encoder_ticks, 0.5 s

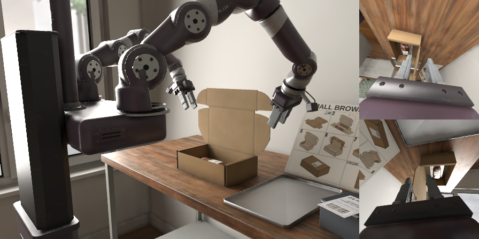R joints 22 50 -1 90 -134 -51 35, 542 -246 230, 21 52 -83, -98 6 -20, 38. L joints 18 68 -10 62 -149 -76 60, 579 243 241, -3 -53 -85, 100 -1 -4, 38. Torso joints 855. Base. Camera -330 -828 411, 61 78 -16, 78 -62 -3
2294,2613,2038,3076,522,1467,2451,38,2256,2821,1931,2750,349,1183,2734,38,855,0,0,2048

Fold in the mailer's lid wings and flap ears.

2264,2808,1939,2763,348,1191,2727,38,2257,2817,1932,2755,349,1184,2731,38,855,0,0,2048
